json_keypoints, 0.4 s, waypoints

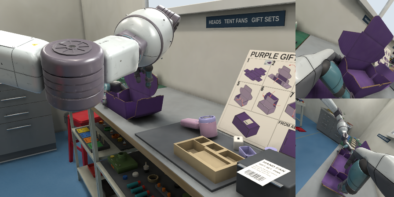R 737 -174 165, 0 9 -100, 0 100 9, 37, tips 21 16 153, 22 93 155, 9 54 92. L 749 100 27, -2 -88 -47, -100 5 -4, 119, tips 25 24 148, 31 -133 152, 8 -125 156. Base. Camera 283 -1086 368, 44 86 -26, 88 -47 -6
{"right": {"points": [737.2, -185.4, 284.9, 737.4, -202.6, 162.7, 737.2, -145.5, 168.2], "thumb": [21.4, 16.1, 153.1], "index": [21.9, 93.5, 155.1], "middle": [8.9, 54.3, 92.4]}, "left": {"points": [752.0, 206.1, 84.0, 679.8, 104.0, 23.9, 818.5, 96.9, 30.1], "thumb": [24.8, 23.5, 148.4], "index": [31.5, -133.3, 152.2], "middle": [7.8, -124.7, 155.6]}, "base": [0.0, 0.0, 0.000]}

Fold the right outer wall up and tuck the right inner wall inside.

{"right": {"points": [739.5, -295.0, 256.2, 739.2, -273.4, 135.1, 739.0, -224.0, 155.8], "thumb": [21.5, 19.7, 153.1], "index": [21.9, 93.2, 155.0], "middle": [8.9, 54.5, 91.8]}, "left": {"points": [751.5, 206.2, 82.7, 683.1, 103.7, 22.7, 815.0, 96.9, 29.7], "thumb": [21.9, -2.0, 155.3], "index": [30.2, -121.3, 156.1], "middle": [5.5, -122.1, 155.5]}, "base": [-0.2, -0.1, 0.000]}
